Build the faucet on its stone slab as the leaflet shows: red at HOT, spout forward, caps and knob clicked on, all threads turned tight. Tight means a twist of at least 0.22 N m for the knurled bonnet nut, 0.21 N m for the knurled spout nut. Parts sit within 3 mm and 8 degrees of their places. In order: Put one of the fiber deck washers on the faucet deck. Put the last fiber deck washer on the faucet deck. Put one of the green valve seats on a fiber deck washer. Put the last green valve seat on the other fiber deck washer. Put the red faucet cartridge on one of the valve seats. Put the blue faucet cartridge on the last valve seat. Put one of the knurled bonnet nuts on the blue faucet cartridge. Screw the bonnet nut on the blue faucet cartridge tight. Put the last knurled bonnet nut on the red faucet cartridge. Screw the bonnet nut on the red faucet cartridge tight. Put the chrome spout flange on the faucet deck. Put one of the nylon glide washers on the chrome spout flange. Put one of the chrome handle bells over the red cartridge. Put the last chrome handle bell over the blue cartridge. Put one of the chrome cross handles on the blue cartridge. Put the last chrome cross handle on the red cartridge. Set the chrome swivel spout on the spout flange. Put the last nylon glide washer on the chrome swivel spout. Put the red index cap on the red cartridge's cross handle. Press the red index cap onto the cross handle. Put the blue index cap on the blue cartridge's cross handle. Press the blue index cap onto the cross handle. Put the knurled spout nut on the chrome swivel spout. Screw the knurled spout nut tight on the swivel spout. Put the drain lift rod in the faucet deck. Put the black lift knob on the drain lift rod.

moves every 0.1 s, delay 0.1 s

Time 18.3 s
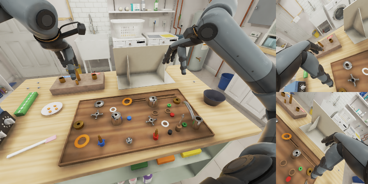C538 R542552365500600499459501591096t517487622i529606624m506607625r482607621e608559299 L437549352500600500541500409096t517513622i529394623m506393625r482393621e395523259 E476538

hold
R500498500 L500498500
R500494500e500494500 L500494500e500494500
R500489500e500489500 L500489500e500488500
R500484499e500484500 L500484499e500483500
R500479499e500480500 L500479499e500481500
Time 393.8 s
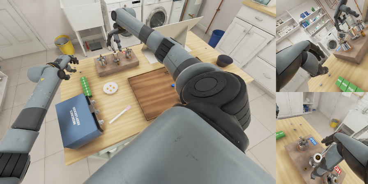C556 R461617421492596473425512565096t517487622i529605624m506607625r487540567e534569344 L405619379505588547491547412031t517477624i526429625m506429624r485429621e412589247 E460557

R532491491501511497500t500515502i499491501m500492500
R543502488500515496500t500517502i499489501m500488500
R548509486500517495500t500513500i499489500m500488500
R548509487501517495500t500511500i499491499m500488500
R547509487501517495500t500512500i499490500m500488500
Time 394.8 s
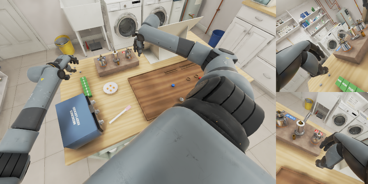C556 R507621409493598482475516596037t517522624i526575625m506575625r487540567e583570328 L405619379505588547491547412031t517477624i526429625m506429624r485429621e412589247 E460557

R547509488501517496500t500501499i500498499
R547509488501518496500t501512497i500494498m500495498r500500498
R547509487500518496500t500502499i500498499m500498499r500501500
R547509487501517496500t500508499i500495500m500495499r500500498
R548509487501518496500t499495501i500502501m500501501r500500501
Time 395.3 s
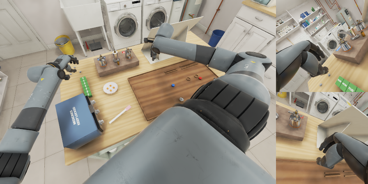C556 R533625402495599486509514599024t517528622i525568624m506569624r487541566e596565316 L405619379505588547491547412031t517477624i526429625m506429624r485429621e412589247 E460557

R548509487501518497500
R547509488501518497500
R547510488501518497500t500497501
R547510487501518497500
R548509487502518497500
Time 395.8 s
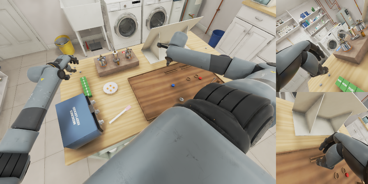C556 R559630395496600491542510590029t517524623i526570624m506570624r487540567e604567302 L405619379505588547491547412031t517477624i526429625m506429624r485429621e412589247 E460557

R548509487502518497500e509503478
R548509487501518497500e508501480
R547509488501518498500e506503481
R547509488502518498500e505504482
R547509488502518498500
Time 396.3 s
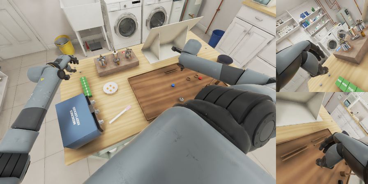C556 R586635388498600495570505571030t517523624i526570625m506570624r487540567e608569291 L405619379505588547491547412031t517477624i526429625m506429624r485429621e412589247 E460557

R548509487502518498500
R548509487502518498500
R545511488502517498500e501504489
R534516491502513499500
R521520495501508499500
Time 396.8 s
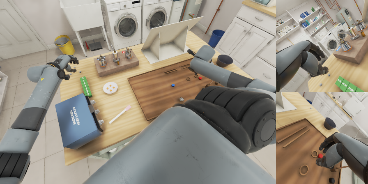C556 R611640381500600499590500545030t517523624i526570625m506570624r487540567e609572284 L405619379505588547491547412031t517477624i526429625m506429624r485429621e412589247 E460557

R509514498501504499500
hold
R499500499500500500500
hold
R500501500
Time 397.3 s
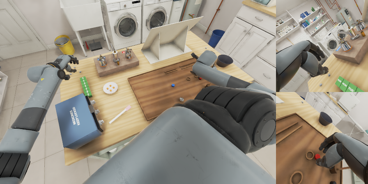C556 R614645380501600500592499540030t517523624i526570625m506570624r487540567e608574283 L405619379505588547491547412031t517477624i526429625m506429624r485429621e412589247 E460557

R500512500
R500521499
R500516499
R500506499
hold
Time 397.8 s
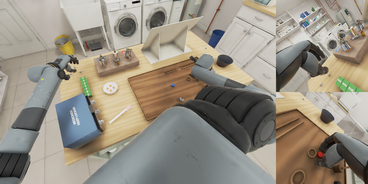C556 R614651380501600500592499540030t516524624i526570625m506570624r487540567e607577284 L405619379505588547491547412031t517477624i526429625m506429624r485429621e412589247 E460557

hold
Rt500503500i500498500m500497500
Rt500505500i500496500m500495500
Ri500496500
Rt500506500i500495500m500495500
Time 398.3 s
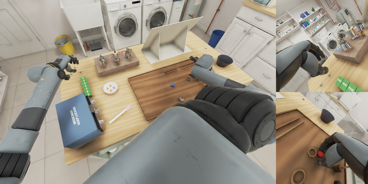C556 R614651380500600500592500540024t516525624i525566625m506566624r487540567e607577284 L405619379505588547491547412031t517477624i526429625m506429624r485429621e412589247 E460557

Rt500506500i500495500m500495500
Rt500507499i500495500m500495500
Rt501508499i500495500m500495500
Rt501508499i500495500m500495500
R502503500t501506498i500499499m500499499
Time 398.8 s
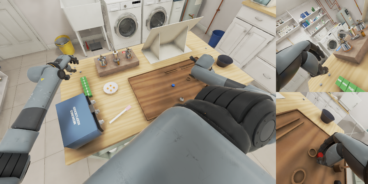C556 R614651380500600500592500540015t516528624i525560625m506559625r487540567e607577284 L405619379505588547491547412031t517477624i526429625m506429624r485429621e412589247 E460557

Rt502513496i500496498m500497497r500500498
Rt502520494i500493497m500494496r500500497
Rt502520494i499492497m500493497
Ri499491497r500500497
Rr500500497
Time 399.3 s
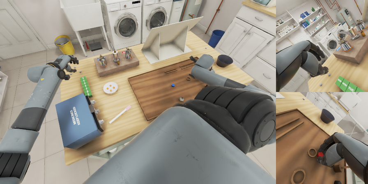C556 R614651380500600500592500540012t516531623i525561624m506559624r487540563e607577284 L405619379505588547491547412031t517477624i526429625m506429624r485429621e412589247 E460557

Rm500493497
Rr500500497
hold
R501501500
R501493500r500501498
R499484500500499500500e504491500
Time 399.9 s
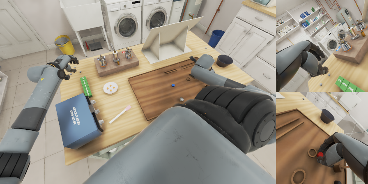C556 R614651380500600500592500540012t516531623i525561624m506559624r487540559e608576284 L405619379505588547491547412031t517477624i526429625m506429624r485429621e412589247 E460557

R484479503500494500500e505487499
R469479505500488500500t502517495r500501498
R459482507500484500500
R455487508500482500500
R454490508500481500500e501493509
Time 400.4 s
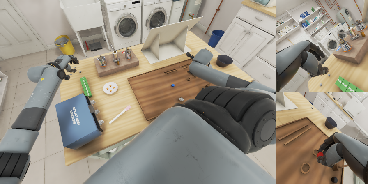C556 R603642382500600500584500554012t516531623i525561624m506559624r487542557e609572284 L405619379505588547491547412031t517477624i526429625m506429624r485429621e412589247 E460557

R454491508500481500500e500493511
R454490508500482500500e499494512
R453489508500482501500e497495515
R453490508500482501500e497495515
R453490508500481500500e496493518
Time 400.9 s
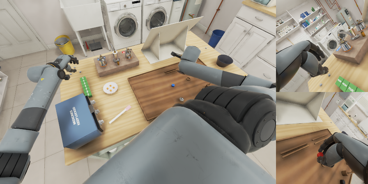C556 R575636388500600500558500581012t516531623i525561624m506559624r487542556e608568292 L405619379505588547491547412031t517477624i526429625m506429624r485429621e412589247 E460557

R454490509500481500500
R455490510500482501500
R455489512500482501500
R456489514500482500500
R456489515500481500500e488491526
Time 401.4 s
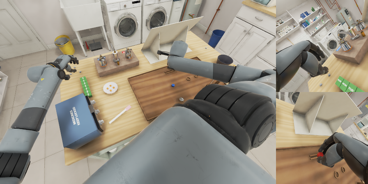C556 R553631393500600500530500595012t516531623i525561624m506559624r486542556e605566302 L405619379505588547491547412031t517477624i526429625m506429624r485429621e412589247 E460557

R457490517500481501500e487490526
R459490519500482501500
R459489521501482501500
R459489523501482501500
R460489524500482501500
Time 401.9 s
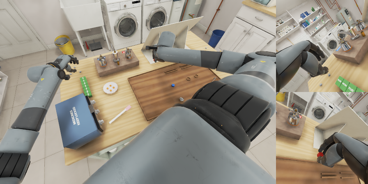C556 R527625404500600500492500600012t516531623i525561624m506559624r486542556e594563319 L405619379504588547491547412031t517477624i526429625m506429624r485429621e412589247 E460557

R459489524500481501500
R459489524501481501500
R460490524501482501500
R460489525501482501500
R459490524500481501500
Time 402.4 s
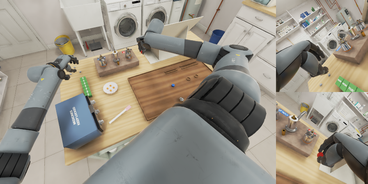C556 R505619417499600500458500591012t516531623i525561624m506559624r486542556e578567332 L405619379504588547491547412031t517477624i526429625m506429624r485429621e412589247 E460557

R459491524500482500500
R460494523501483500500
R464499521501484501500
R478510513501490501500
R492519504
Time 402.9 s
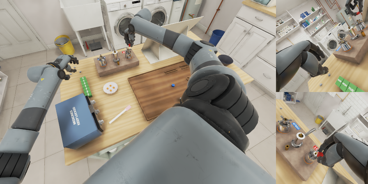C556 R485616430499600500432499573012t516531623i525561624m506559624r486542556e557570341 L405619379505588547491547412031t517477624i526429625m506429624r485429621e412589247 E460557

R500516499
R501506499500500500500
hold
hold
hold
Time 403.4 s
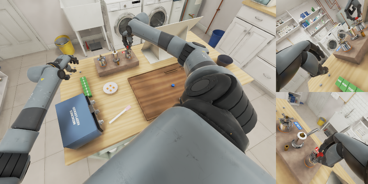C556 R484621430499600500431499572012t516531623i525561624m506559624r486542556e555571341 L405619379505588547491547412031t517477624i526429625m506429624r485429621e412589247 E460557

hold
R500504500500500501500
R500507500
R500507500
R500505500
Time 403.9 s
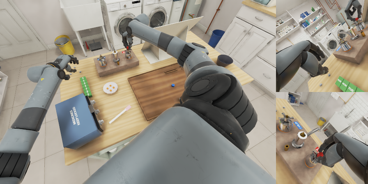C556 R484623430498600500431499572012t516531623i525561624m506559624r486542556e555572341 L405619379505588547491547412031t517477624i526429625m506429624r485429621e412589247 E460557

R500504499
hold
hold
hold
hold
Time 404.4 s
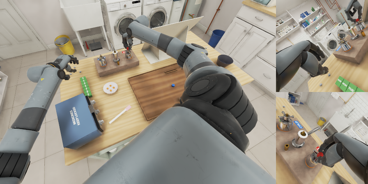C556 R484625430498600500431499573012t516532623i525561624m506559624r486542556e555573341 L405619379505588547491547412031t517477624i526429625m506429624r485429621e412589247 E460557

hold
R500500499t504525491i499485495m500489495
R501501499t503522493i499488496m500490496
Rt501507498i500496499m500497499
Rt500499500i500501500m500501500
Rt500498500i500501500m500501500
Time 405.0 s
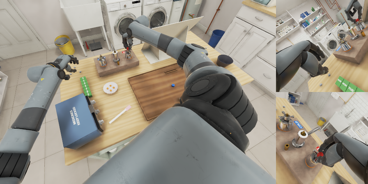C556 R484625430498600500431499572014t516531623i525562625m506560624r486542556e555573341 L405619379505588547491547412031t517477624i526429625m506429624r485429621e412589247 E460557

Rt500498500i500502500m500501500
Rt500497500i500502500m500502500
Rt500494500i501505500m500506500r500499502
Rt501496500i501506499m500508499r500499505
Ri500504500m500506500r500498506
Ri500501500m500502500r500499506
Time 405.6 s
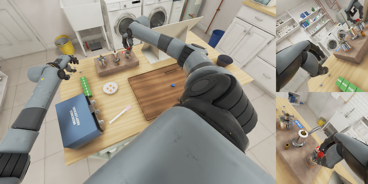C556 R484625430498600500431499573026t516525623i525568624m506568624r487541560e555573341 L405619379505588547491547412031t517477624i526429625m506429624r485429621e412589247 E460557

Rr500499505
Rr500500504
R500498500t500503500i500497500m500498500r500500503
R501492501500500499500t500505500i500495500m500496500
R503486502i500495500m500496500
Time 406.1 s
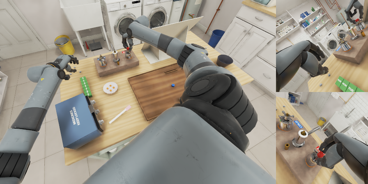C556 R484624430499600500431499573025t517527623i525567625m506568624r487540566e555572341 L405619379505588547491547412031t517477624i526429625m506429624r485429621e412589247 E460557

R503489501500500499500t500504500i500495500m500496500
Rt500503500i500495500m500496500
R500505500t500503500i499495500m500496500
R500511500t500504500i499494500m500495500
R500513500t500504500i499494500m500495500
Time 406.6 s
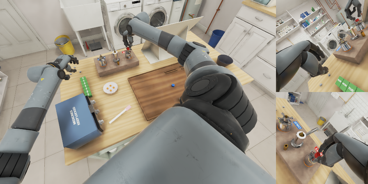C556 R485622431500600500431500573012t517532623i525560625m506561624r487540567e555572341 L405619379505588547491547412031t517477624i526429625m506429624r485429621e412589247 E460557

R501514499t500504500i499494499m500495500
R502515499t500499500i500499500m500495500
R502515499m500495500
Rm500495500
Rt502513497i499493498m500496498r500500499
